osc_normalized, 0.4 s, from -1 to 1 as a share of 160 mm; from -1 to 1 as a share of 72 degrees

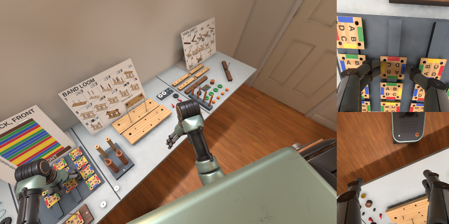R 393 -216 135, 0 0 -100, 0 100 0, 126, tips 0 -75 146, 12 74 147, -12 74 147. L 434 353 18, 0 0 -100, -38 93 0, 51, tips 0 34 145, 12 -33 146, -12 -33 146. Base. Camera 121 -27 787, 56 -23 -80, -38 -92 0

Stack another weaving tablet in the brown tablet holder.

[0.000, 0.000, 0.000, 0.000, 0.000, 0.000, -1.00, 0.000, 0.000, 0.000, 0.000, 0.000, 0.000, 0.000, 0.000, 0.000, -0.075, -0.003, 0.195, 0.000, 0.000, 0.000, 0.42, 0.000, 0.000, 0.000, 0.000, 0.000, 0.000, 0.000, 0.000, 0.000, 0.000, 0.000, 0.000]
